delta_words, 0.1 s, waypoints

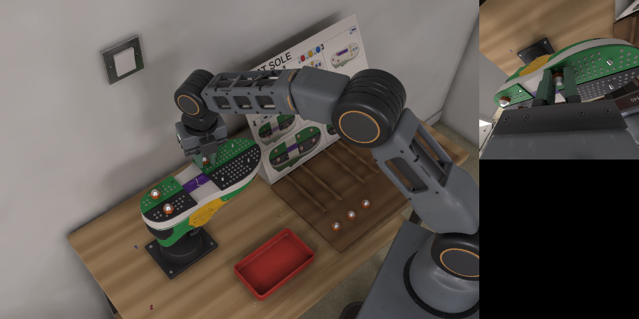R -87 892 753, 0 100 0, 91 0 41, 18. Camera 1118, -1 77 64, 100 1 0

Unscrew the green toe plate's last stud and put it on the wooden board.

R right 0 tipaway 0 open 9
